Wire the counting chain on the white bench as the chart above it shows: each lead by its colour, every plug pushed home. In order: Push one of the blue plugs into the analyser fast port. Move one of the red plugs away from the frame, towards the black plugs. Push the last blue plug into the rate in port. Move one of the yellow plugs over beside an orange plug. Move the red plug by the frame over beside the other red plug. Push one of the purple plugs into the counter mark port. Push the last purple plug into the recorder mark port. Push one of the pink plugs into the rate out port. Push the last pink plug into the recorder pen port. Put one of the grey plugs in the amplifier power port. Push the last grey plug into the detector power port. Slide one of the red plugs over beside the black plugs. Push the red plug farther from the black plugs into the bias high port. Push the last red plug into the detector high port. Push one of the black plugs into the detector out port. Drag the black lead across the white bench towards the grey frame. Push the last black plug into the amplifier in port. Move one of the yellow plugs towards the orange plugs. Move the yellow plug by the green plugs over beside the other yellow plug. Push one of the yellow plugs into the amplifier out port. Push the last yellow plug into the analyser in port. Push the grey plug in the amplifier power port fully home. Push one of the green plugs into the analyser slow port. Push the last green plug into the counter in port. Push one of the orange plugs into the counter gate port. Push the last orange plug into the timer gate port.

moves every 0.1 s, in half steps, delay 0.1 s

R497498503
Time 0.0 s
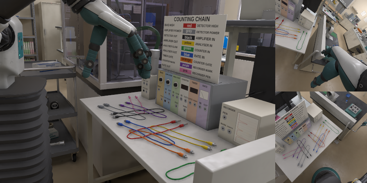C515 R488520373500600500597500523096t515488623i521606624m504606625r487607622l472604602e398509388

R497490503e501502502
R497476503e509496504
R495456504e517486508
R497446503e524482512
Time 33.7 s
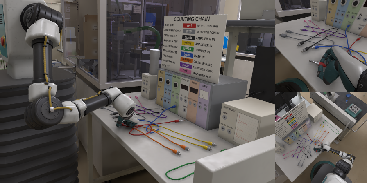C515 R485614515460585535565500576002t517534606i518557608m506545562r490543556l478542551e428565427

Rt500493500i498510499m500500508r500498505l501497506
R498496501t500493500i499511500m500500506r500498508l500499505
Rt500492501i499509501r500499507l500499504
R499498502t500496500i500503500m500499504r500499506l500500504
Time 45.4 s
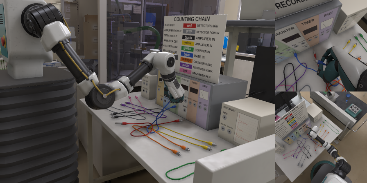C515 R544582521479581554583544466000t518538606i518562607m506545563r490543555l478542550e465564469

R553506482499558490500t500508496i501493497
R558514483502558491500t501509495i502492496
R560522485506558492500t501510494i502491495
R554526486508552491500t501510494i502490495
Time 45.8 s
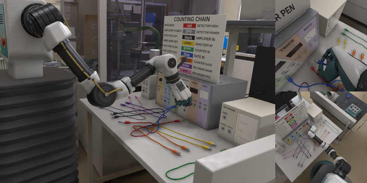C515 R557584517507582558564540435000t518539605i518562607m506545563r490543555l478542550e466563475

R547526489508544491500
R533520492508532493500
R520514496505520496500
R508506498503510497500t500508495i501492496
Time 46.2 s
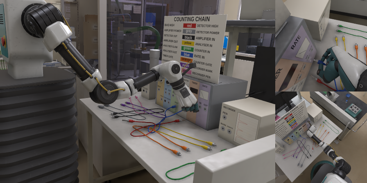C515 R566589515526577558546542422000t518539605i518562607m506545563r490543555l478542550e468562479

Rt500505498i500495498m500500499
Rt500503498i500496498
hold
Ri501496498
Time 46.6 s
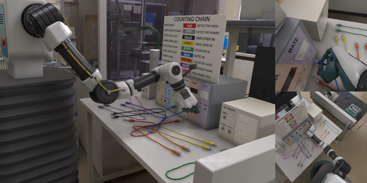C515 R567590515529577557544543421000t518538606i518562607m506545562r490543555l478542550e468561480

Rt500504498
hold
hold
R502498506495496506500
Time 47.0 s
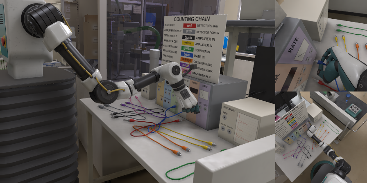C515 R567590515529577557544543421000t518538605i518562607m506545562r490543555l478542550e468562480

R508500512492494509500
R513498515494494508500
R512498511
R509496508
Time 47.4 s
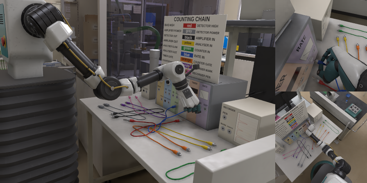C515 R569591517523580556545542421000t518538605i518562607m506545562r490543555l478542550e471559483

R506496505
R503496503
R505494503
R505494503
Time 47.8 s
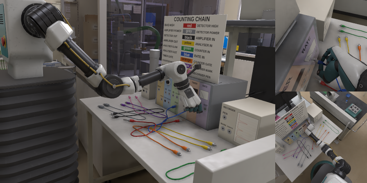C515 R571591518523580556545542421000t518538605i518562607m506545562r490543555l478542550e472557485

R505492503
R505490503t501505498m500500501
R505488503t502506497i501495498
R503490503t502507496i501493497
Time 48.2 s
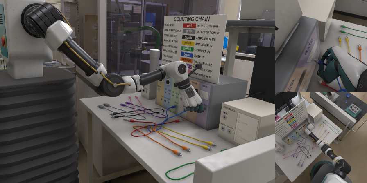C515 R572590518523580555545542421000t517538605i518562607m506545562r490543555l478542550e473556486

Rt502509495i501492496
Rt502510495i501491496
Rt503511494i502490495
hold
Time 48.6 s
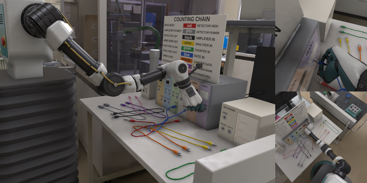C515 R572590518523580555545542421000t517538605i518562607m506545563r490543555l478542550e474555486

hold
hold
hold
R503494503t503513493i503488494r500500501
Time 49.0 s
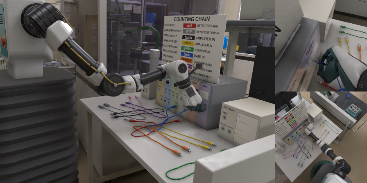C515 R572590518523580555545542421000t517538605i518562607m506545563r490543555l478542550e474555486

R506494505t504518489i504483490
R507494508t504519488i503482489
R507494508
R507494508
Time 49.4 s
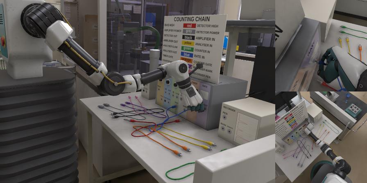C515 R573590518523580555545542421000t517539605i518562607m506545563r490543556l478542550e474555487

R509492510
R510492512
R512492513
R512492513
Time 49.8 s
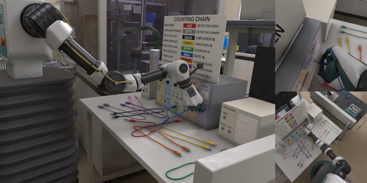C515 R574590519523580555544542421000t516540605i519563608m506545563r490543556l478542550e475554488

R512490513
R510490512
hold
hold
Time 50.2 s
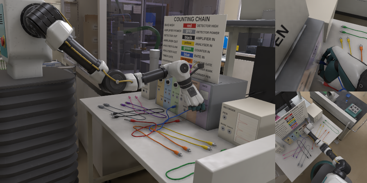C515 R574590519523580555544542421000t516540605i519563608m506545563r490543556l478542550e475553489

hold
hold
hold
R501494504
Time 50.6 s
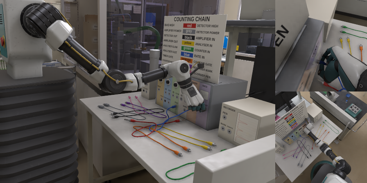C515 R574590519523580555544542421000t516540605i519563608m506545563r490543556l478542550e475553489

R496494499500500500500t505514492i502485492
R495496497498500501500t502505498i501494498
R496496499t499499500i500501500
Rt499497500i500504500
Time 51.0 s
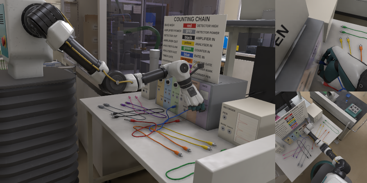C515 R574590519523581555544541420000t516539605i518562608m506545563r490543556l478542550e475553489

Rt499495500i500505500
Rt500496500
Rt500495502i500501500m500499502r500499502l500499501
Rt501495502i499499500m500498506r500498503l501498505
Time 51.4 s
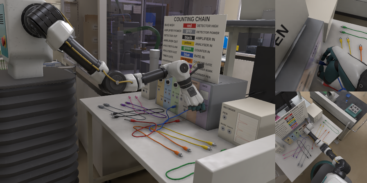C515 R574590519523581555544541420007t515535605i518567608m506545563r490543556l478542550e475553489

Rt501495502m500498507r500497505l501499504
Rt502496500m500499507r500498506l501498504
Rm500500505l500499504
Rm500501504r500500504
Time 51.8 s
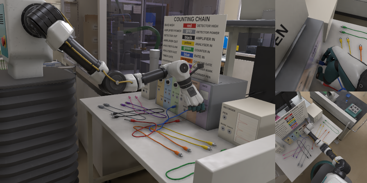C515 R574590519523581555544541420010t517529607i517566608m506543571r490540562l479539556e475553488

Rl500501503
Rr500500502l501500502
hold
hold
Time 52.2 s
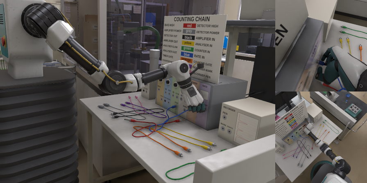C515 R574590519523581555544541420012t517528607i517566608m506544574r490540566l479539559e475553488

R498494499
hold
hold
hold
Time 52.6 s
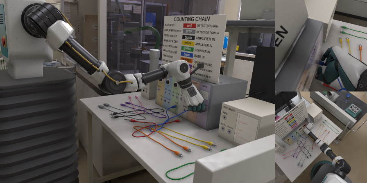C515 R574590519523581555544541420012t517528607i517566608m506544574r490540566l479539560e475553488

hold
hold
hold
hold
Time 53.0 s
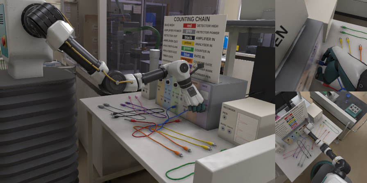C515 R574590519523581554544541420012t517528607i517566608m506544574r490540566l479539560e475553488

hold
hold
hold
hold
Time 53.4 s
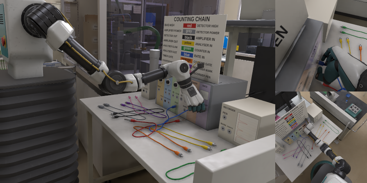C515 R574590519523581554544541420012t517528607i517566608m506544574r490540566l479539560e475553488

R496492499
R493488496t500499500i500501500
R487482485
R481476476
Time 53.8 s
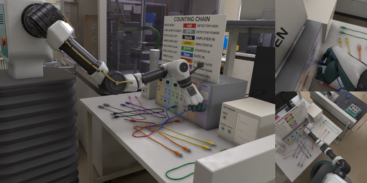C515 R574589518523581554544541420012t517528607i517567608m506544574r490540566l479539560e475554488

R473468464500498500500
R465466458498494501500t500498500i500502500
R463470452494482500500
R467482451489470499500
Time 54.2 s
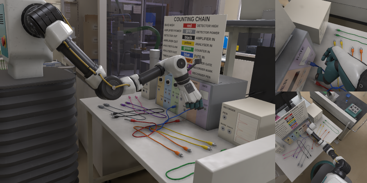C515 R568584511521581554546541421014t517526607i517568608m506544574r490540566l479539560e473557480

R475494451485458500500
R480502452482450501500
R484504453478444502500
R487504454476444505500
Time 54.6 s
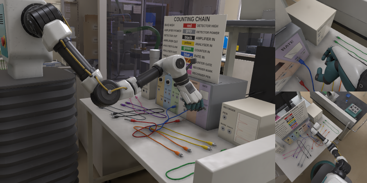C515 R563584500505587549568532435016t517526607i517569608m506544574r490540566l479539560e471559466

R489502453477442507500
R488502451477442507500
R492502450479442506500
R494504452478442504500
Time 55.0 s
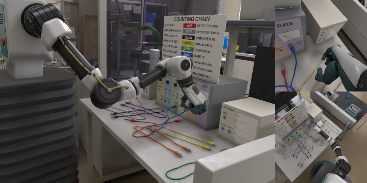C515 R560585490485594532589527462016t517526607i517569608m506544574r490540566l479539560e472556456

R499508452482442501500
R501512454483440499500
R507516454484440496500
R511518459487440491500
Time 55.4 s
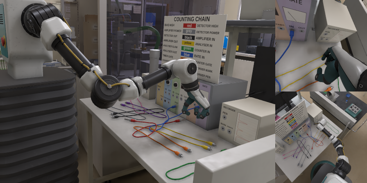C515 R560588479475596510597526498016t517526607i517569608m506544574r490540566l479539560e474552448

R517520464488440487500
R522522469489440484500
R528522475492442479500
R532524480493444477500
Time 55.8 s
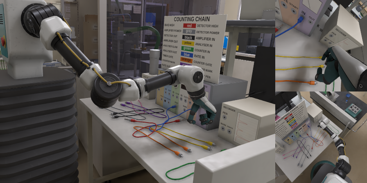C515 R565593471482598493591519537016t517526607i517569608m506544574r490540566l479539560e474550444

R537526485492446473500
R540526488494448471500
R536524494494456471500
R532520495492464473500
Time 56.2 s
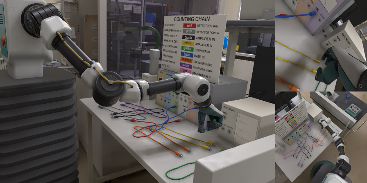C515 R574599468505599486574506567016t517526607i517569608m506544574r490540566l479539560e476548444

R522512498494474479500
R515506500496484487500
R506500500498492492500
hold
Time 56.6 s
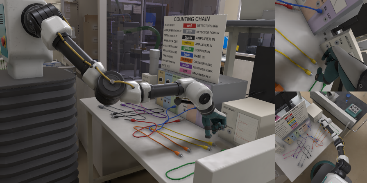C515 R579602467519597484562500578016t517526607i517569608m506544574r490540566l479539560e477548446

hold
R496496499
hold
R495500504
R491508511500502500500
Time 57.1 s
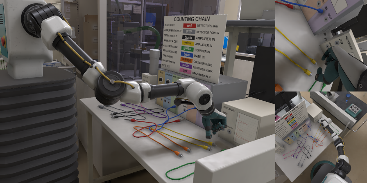C515 R579602467520597484562500579016t517526607i517569608m506544574r490540566l479539560e477548446

R485520521500504500500
R483530528500506500500
R482536530
R484536525500504500500
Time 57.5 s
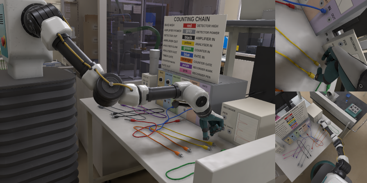C515 R577606471520597484564500577016t517526607i517569608m506544574r490540566l479539560e475551448

R489530514
R499522502
R508510491
R514502485
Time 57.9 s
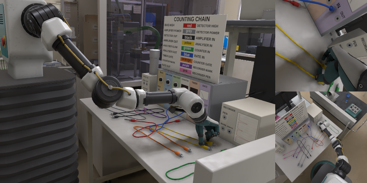C515 R576613474519597483565500576016t517525607i517569608m506544574r490540566l479539560e474554452

R514500485
R509500489
R505500494t500505500i500495500
R501500496
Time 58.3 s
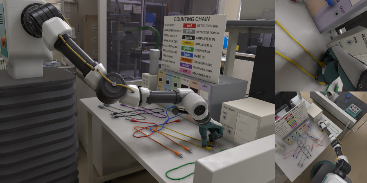C515 R579614472519597483565500576016t518525607i517569608m506544574r490540566l479539560e477551455

R498502499i501495500
Ri501495500
Rt500502500i501495500
Rt499497500i500495500
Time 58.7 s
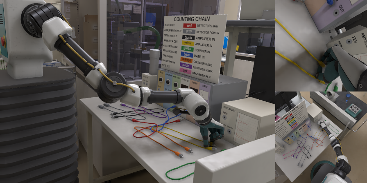C515 R580614471519597483565500576008t518530607i518563608m506544574r490540566l479539560e478550455

Ri500496501
Ri500496501
Ri500496501
Rt500499500i500495501
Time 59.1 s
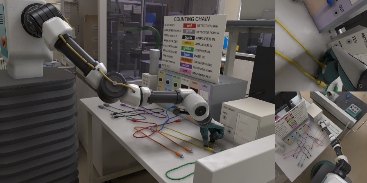C515 R580614471520597484565500576008t517528607i518557608m506544574r490540566l479539560e478550455

Ri500495500
Rt500501500i500500499
Rt501507498i501497498m500500499r500500499l500500499
Rt500503499i500499499
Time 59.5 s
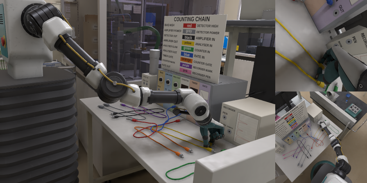C515 R580614471520597484565500576007t517527607i519553608m507544574r490540566l479539560e478550455

R494498500t500498500i500500501m500500501r500500501l500500501
R496496501t499494501i499502501m500500501r500500501l500500501
R496494501500500500500t499493500i499504500
R496492501t499491500i498515500
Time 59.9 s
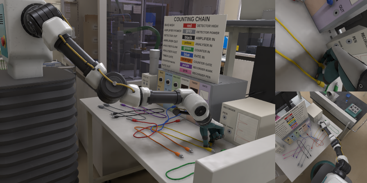C515 R580614471519597484565500576007t517527607i519555607m507544574r490540566l479539560e478551455

R496490501t500497500i499512500
R498486501t499491503i498515500
R498482501t499494502i499508500
R498480501t499498499
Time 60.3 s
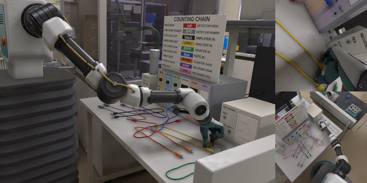C515 R580613471519597484565500576022t516519608i517569608m507544574r490540566l479539560e478551455

R496480501i499506501
R496480501t500496505i499509507
R496484501
R496484501
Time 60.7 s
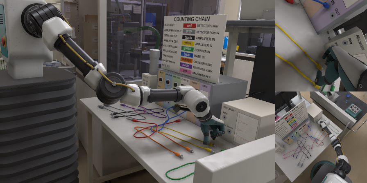C515 R580610471519597484565500576031t515516608i516579610m507544574r490540566l479539560e477551453

R496486499
R498480499
R498474501
R499460498
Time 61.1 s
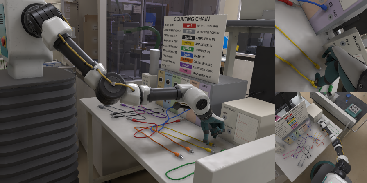C515 R580608471519597484565500576038t515511613i515583614m507544574r490540566l479539560e477550452

R500444494t500501499i500498497
R505432482t501512493i501488493
R512428469
R517434460t501510495i501490497
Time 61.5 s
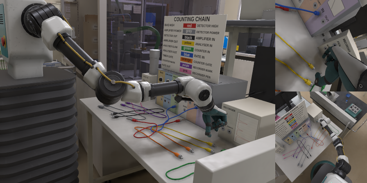C515 R581598469520597483565500576032t516514612i516579611m507544574r490540566l479539560e478548448

R520444455t501503498
R515460458
R510472470
R504484484t500501500i500499499
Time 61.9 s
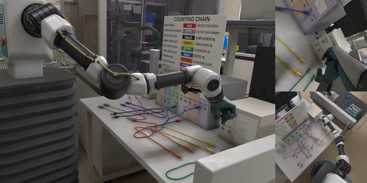C515 R585588461520597484565500576018t517523606i517569608m507544574r490540566l479539560e481541444

Rt500501499i501497498m500500499r500500499l500500499
Rt500501500i500499500m500499500r500501500l500501500
Rt500502499i501497499m500500499r500500499l500500499
Rt500501501i500502501m499500500r500500501l501500500
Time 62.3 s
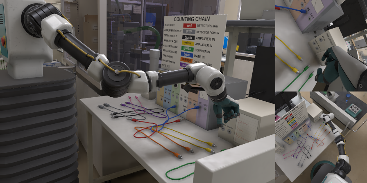C515 R586586459520597484565500576016t517524606i517567607m507544574r490540566l479539559e482540443

hold
Rm500500501
hold
hold
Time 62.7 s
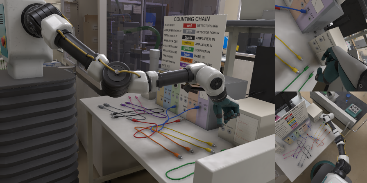C515 R586586459519597484565500576016t517525607i518569608m506544574r490540567l479539559e482540443

Rr500500499
hold
hold
hold
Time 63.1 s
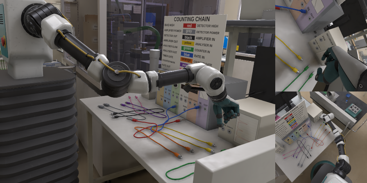C515 R586586459519597484565500576016t517525607i517569608m506544575r490540566l479539559e482540443

hold
R490504503
R483516505500502500500
R474532512498504501500
